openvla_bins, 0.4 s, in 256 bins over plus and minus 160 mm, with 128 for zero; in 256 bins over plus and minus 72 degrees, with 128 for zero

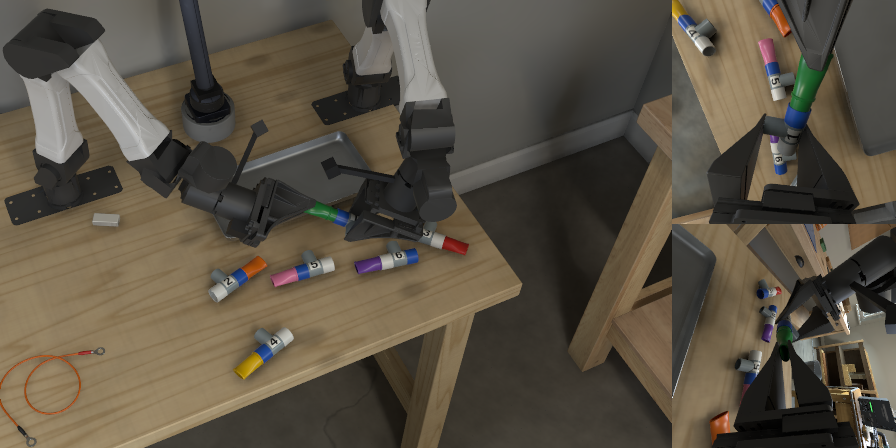R -46 -34 1570, 91 34 26, 36 -28 -89, 12. L 24 3 1581, -41 64 65, 5 -70 71, 45. Camera 2139, 4 -62 -78

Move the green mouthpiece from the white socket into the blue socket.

134 131 128 121 126 127 24 126 128 124 126 129 127 137
